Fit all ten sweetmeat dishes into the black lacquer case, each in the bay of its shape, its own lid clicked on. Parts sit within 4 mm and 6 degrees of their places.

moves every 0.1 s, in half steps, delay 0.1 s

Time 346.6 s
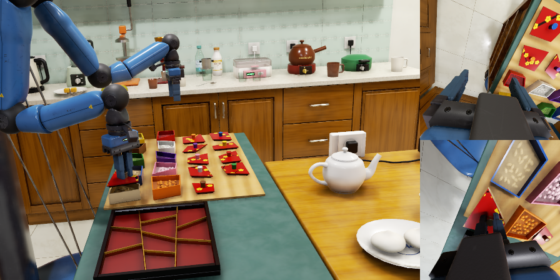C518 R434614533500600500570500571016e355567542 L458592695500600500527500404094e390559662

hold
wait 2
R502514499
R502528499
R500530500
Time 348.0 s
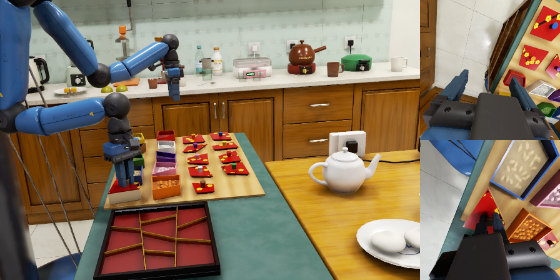C518 R434620533501600500570500571017e355567542 L458592695500600500527500404094e390559662

R500514500
R501500497
R505480488501506502500
R514458473500518500500
R523456456500552500500
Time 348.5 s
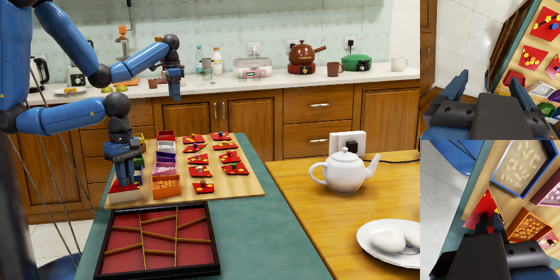C518 R435617531500600500573500569016e357568542 L458592695500600500527500404094e390559662

R527466445500588500500
R527478442498608501500
R527486447498612501500
R527490449500612500500
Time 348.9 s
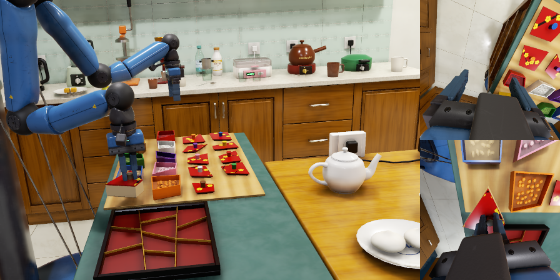C518 R440611521500600500598500519016e365570543 L458592695500600500527500404094e390559662

R527490449500612500500
R527492449500614500500
R525494450500614500500
R525494450498612501500
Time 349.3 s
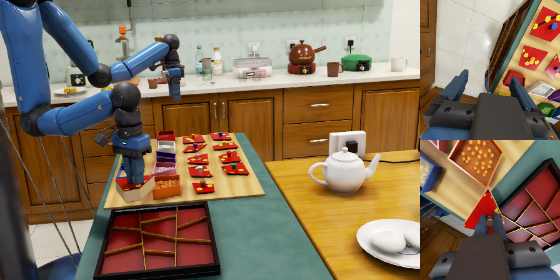C518 R447609508500600501570500429016e378570539 L458592695500600500527500404094e390559662

R527494449498612501500
R527496449500612500500
R527496449500612500500
R529496441500610500500
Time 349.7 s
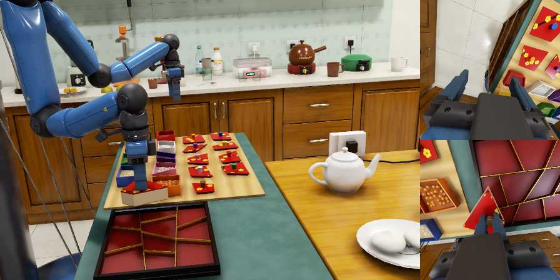C518 R453608497500600500492500400016e387570534 L458592695500600500527500404094e390559662

R533496435499602498500
R536498432499566498500
R535498434500528500500
R524496453500508500500
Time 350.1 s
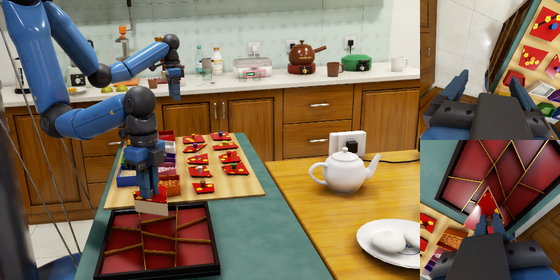C518 R461608482500600500436500423016e398567525 L458592695500600500527500404094e390559662

R512496474 L500500500
R504498489
hold
hold
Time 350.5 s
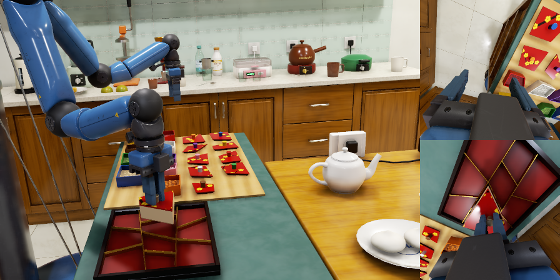C518 R463608477500600500435500424016e400566523 L458592694500600500527500404094e390559662

hold
hold
R501518502
R499536503
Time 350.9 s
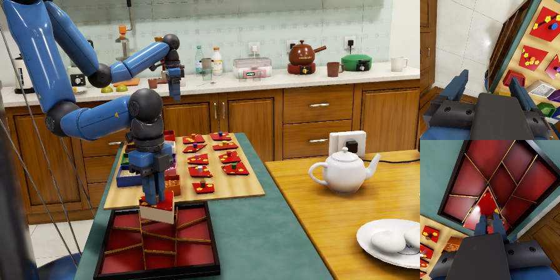C518 R463610477500600500435500424016e400566523 L458592695500600500527500404094e390559662

R499540503
R498536501
R498530501
R500522500
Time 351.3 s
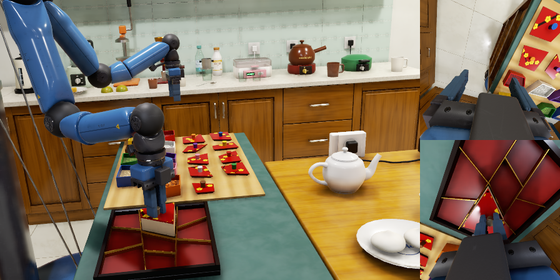C518 R463617477500600500435500424016e399567524 L458592695500600500527500404094e390559662

R500510500
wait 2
R500502500500500500517
R500500500
hold
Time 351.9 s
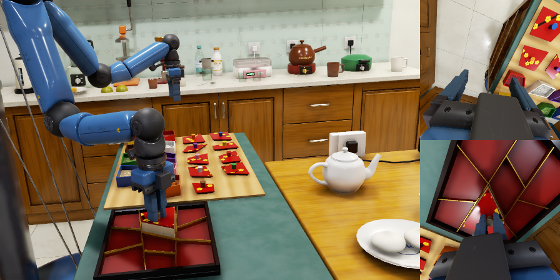C518 R463619477500600500435500424016e399567524 L458592695500600500527500404094e390559662

R500498500
R500496500
R500490500
R498476501
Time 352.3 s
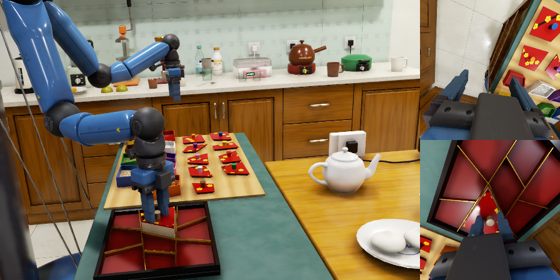C518 R463618477500600500435500424033e399567524 L458592695500600500527500404094e390559662

R500462500
R500462500
R500468500
R500482500
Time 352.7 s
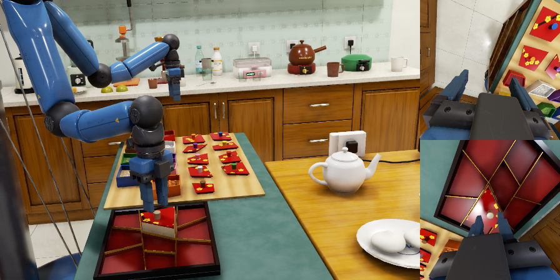C518 R463610477500600500435500424033e400567524 L458592695500600500527500404094e390559662

hold
hold
B500501501
B501507506
B502518515
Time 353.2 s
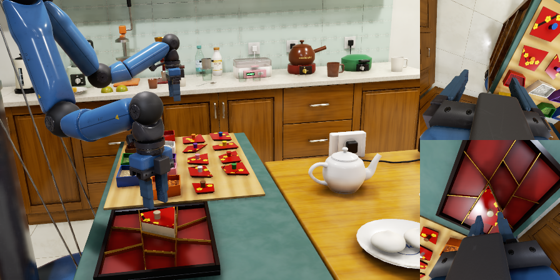C518 R464610478500600500435500424033e400566525 L458592695500600500527500404094e389559663

B503532526
B504544535
B504553542
B504559547
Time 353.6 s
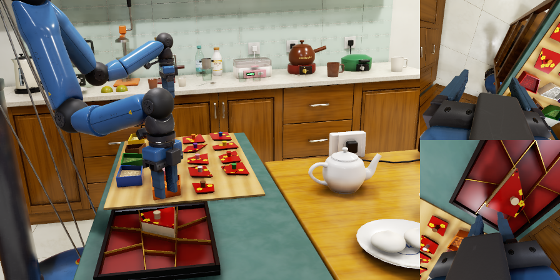C518 R470610503500600501442500419033e402566548 L445592719500600500535500406094e377559685

B504561549
B504560549
B503556547
B503550542
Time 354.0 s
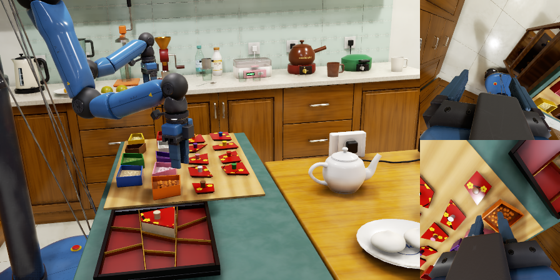C518 R474610551500600500455500411033e401566584 L417592760500600500549500413094e356559715

B503541535
B503530525
B502518515
hold
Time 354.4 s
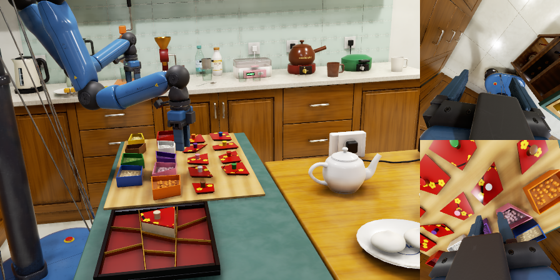C518 R473609580500600499464500407033e398566602 L396593784500600499557499418094e342559730

hold
hold
hold
hold
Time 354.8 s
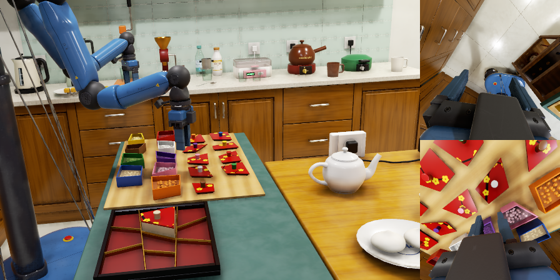C518 R474610579500600500464500407033e398566602 L396592782500600500557500418094e342559729

hold
hold
hold
hold
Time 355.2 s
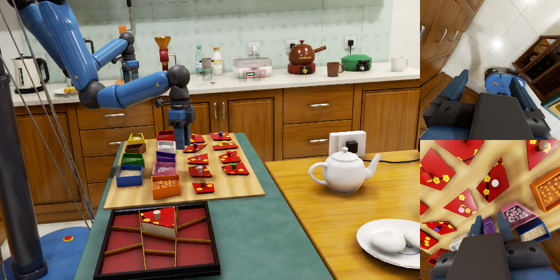C518 R473610581500600500464500407033e398566602 L395592784500600500558500418094e342559730

hold
R509500514
R519498531500496500500
R536498556500480500500
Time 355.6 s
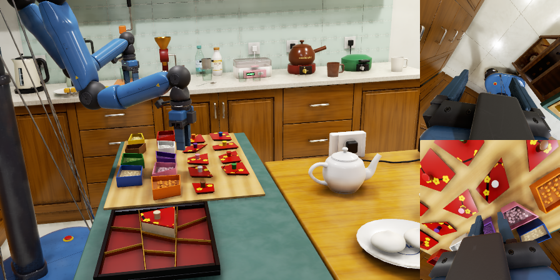C518 R474610581500600500464500407033e399566602 L396592783500600500557500418094e342559729

R553498577500460500500
R563500589500438500500
R568500594500424500500
R568502598502420499500
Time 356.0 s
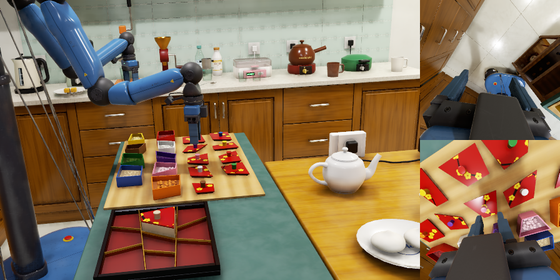C518 R487610600500600500500500400033e410562608 L396592783500600500558500418094e342559730

R566506599502420499500
R564516596502430499500
R562524590502444499500
R550526571499468498500
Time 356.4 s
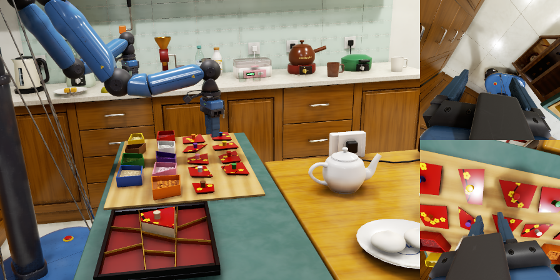C518 R501613621499600500554501416033e424555615 L396592783500600500558500418094e342559730

R536522551
R521516530502500499500
R511508514
R504502505
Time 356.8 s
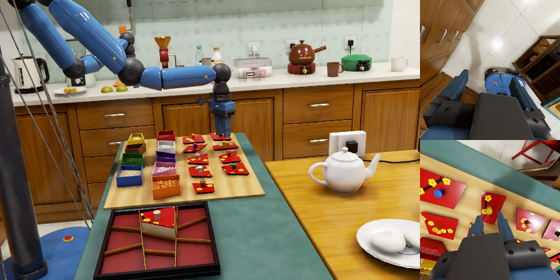C518 R508617632499600500561500421033e430549619 L396592783500600500558500418094e342559730

R501500502
hold
hold
hold
R500520500
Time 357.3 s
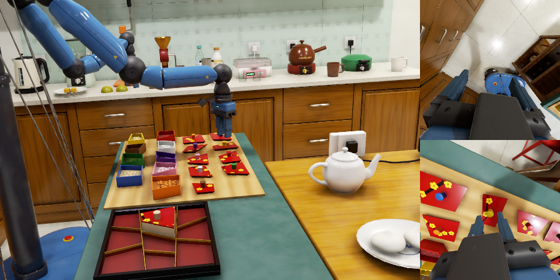C518 R508617632500600500561500421033e430549619 L396592783500600500558500418094e342559730

R498540501
R498542501
R500534500499500498466
R500520500
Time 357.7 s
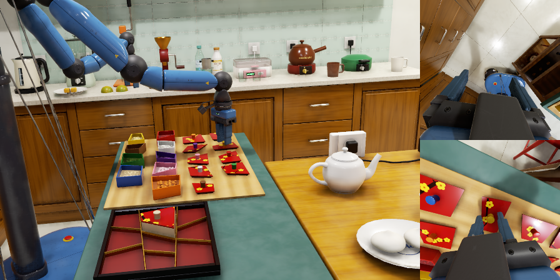C518 R508625632500600500561500421033e431548620 L396592783500600500558500418094e342559730

R500506500500500500500
hold
hold
hold
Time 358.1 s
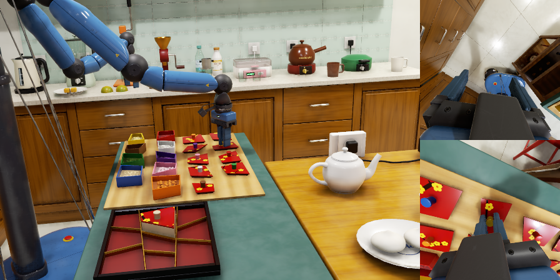C518 R508627632500600500561500421017e432548620 L396592783500600500558500418094e342559730

R497498499
R494484501
R487470504500502500500
R461462510500512500500
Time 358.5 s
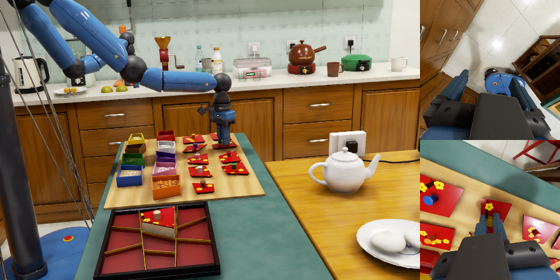C518 R507624633500600500561500420016e429550620 L396592783500600500558500418094e342559730

R428460517500524500500
R403466525500548500500
R388474530501574502500
R380484532501588502500
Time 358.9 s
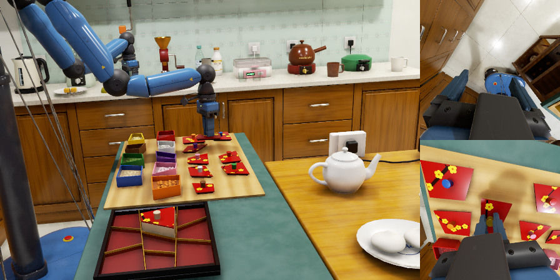C518 R487616638501600500529500404016e410562619 L396592783500600500558500418094e342559730

R380490532501592502500
R379494530501592502500
R377496531501592502500
R378498533501594502500
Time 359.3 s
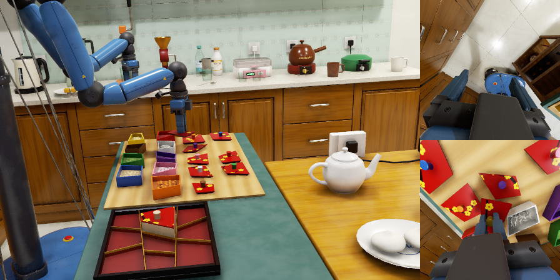C518 R464614643501600500469500405016e393568617 L396592783500600500558500418094e342559730

R378500533501592502500
R380500532501578502500
R382500531501558502500
R400500527501534502500
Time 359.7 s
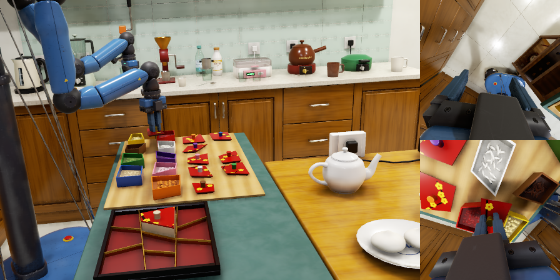C518 R435614651500600500417500444016e369570608 L396592783500600500558500418094e342559730

R423502520
R449502514
R471500510
R487500504
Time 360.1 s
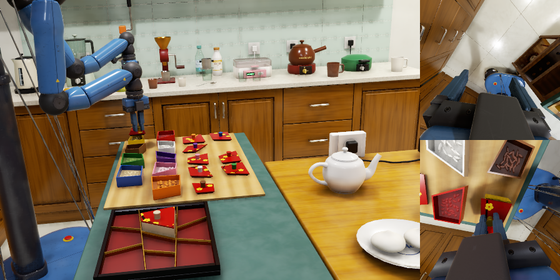C518 R423614654500600500414500449016e364570602 L396592783500600500558500418094e342559730

hold
R500500500
hold
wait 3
R500514500499502498500
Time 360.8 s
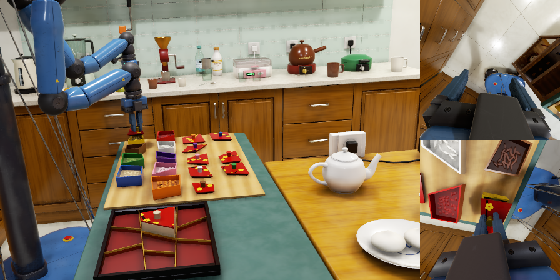C518 R422614654500600500414500449016e363570602 L396592783500600500558500418094e342559730

R500528500
R499530498
R499526498
R500524500
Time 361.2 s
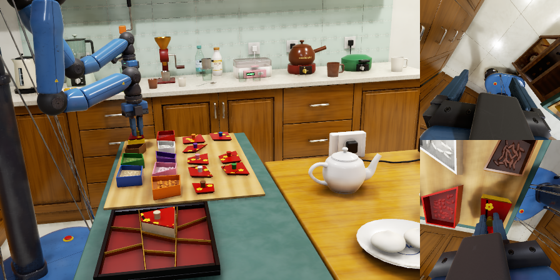C518 R422620654500600500414500450016e363569601 L396592783500600500557500418094e342559730

R500526500
R500526500
R500526500
hold
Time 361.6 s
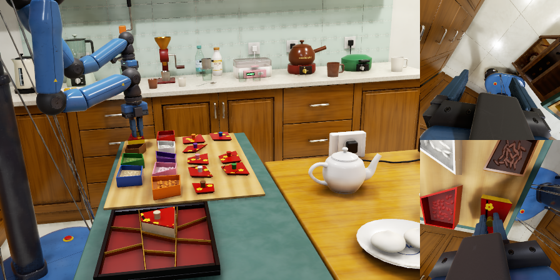C518 R422620654501600500414501450016e363569601 L395592783500600500557500418094e342559729

hold
hold
R499514498
R501500497
R503476492
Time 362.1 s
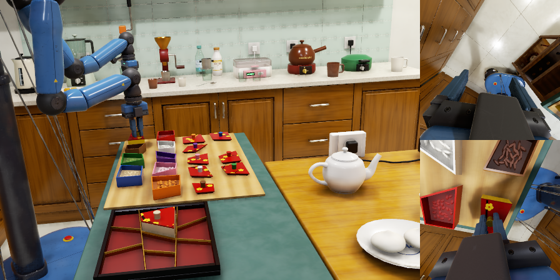C518 R422620654500600500414500450016e363570601 L395592783500600500558500418094e342559730

R508452480500502500500
R521444447500506500500
R534450415500512500500
R540470394500522500500
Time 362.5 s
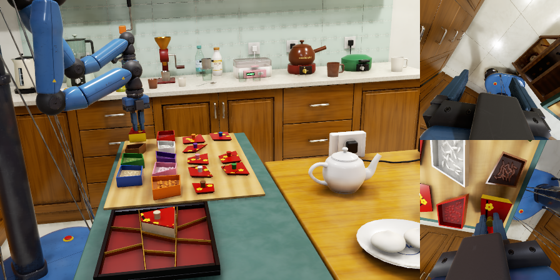C518 R427609643500600501411500454016e360569602 L396592783500600500558500418094e342559730

R543486383498530501500
R546496380498536501500
R543498379497540499500
R541500378497544499500
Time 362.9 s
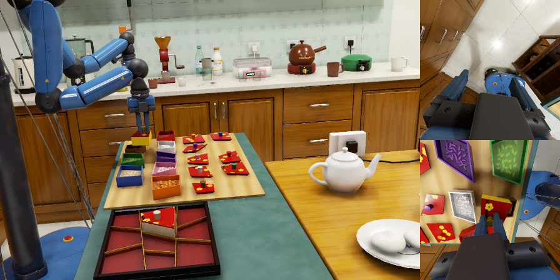C518 R435608621499600501403500475016e359569607 L396592783500600500558500418094e342559730

R538500377497544499500
R537498375497544499500
R537500375498544501500
R535500374498544501500
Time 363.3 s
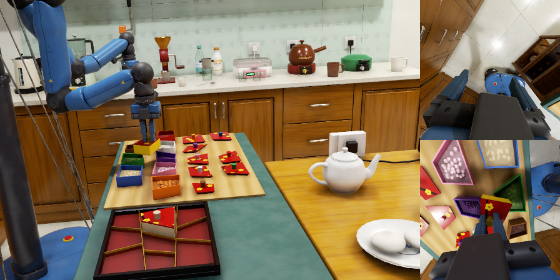C518 R445608590500600501401500512016e371570610 L396592783500600500558500418094e342559730

R532498373497544499500
R530498374497542499500
R527498373498542501500
R526498374498544501500
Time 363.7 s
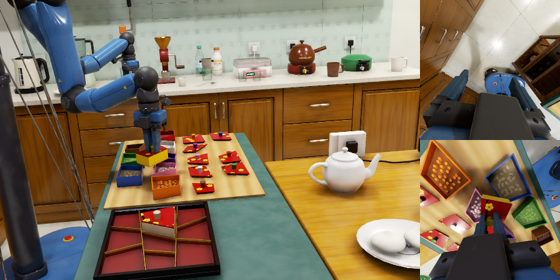C518 R451608563500600501410499543016e385569602 L396592783500600500558500418094e342559730

R525498372497544499500
R522498371497544499500
R520498372500544500500
R518498373500538500500
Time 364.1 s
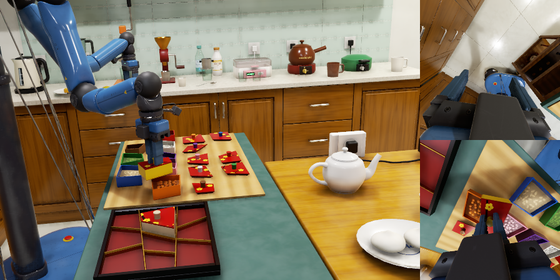C518 R456608535500600501429499570016e398564587 L396592783500600500558500418094e342559730

R518498371497532499500
R515498370497524499500
R513496376497516499500
R509496395497508499500
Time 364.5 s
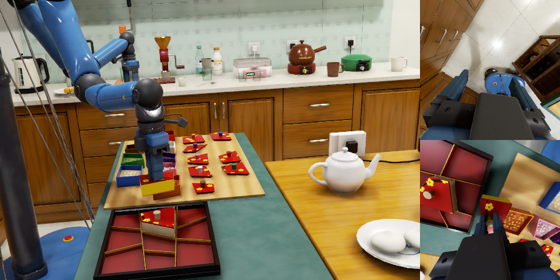C518 R459608511500600501442499582016e406556573 L396592783500600500558500418094e342559730

R505496420
R504496449
R503496474500500500500
R501498488
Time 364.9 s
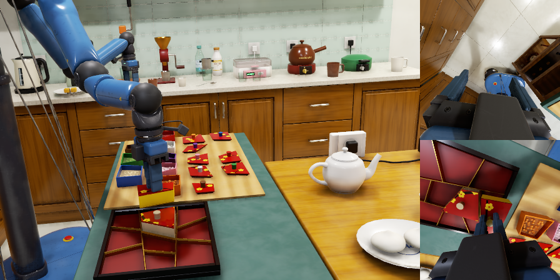C518 R460608495500600500444500583016e412543558 L396592783500600500558500418094e342559730

hold
hold
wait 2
R501518502
R501536502
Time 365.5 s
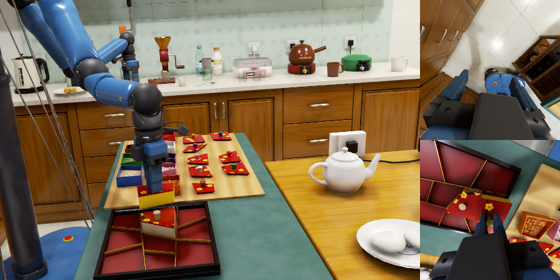C518 R461608495500600500444500583016e412543558 L396592783500600500558500418094e342559730

R500540500500502500500
R500534500
R500528500
R498522501
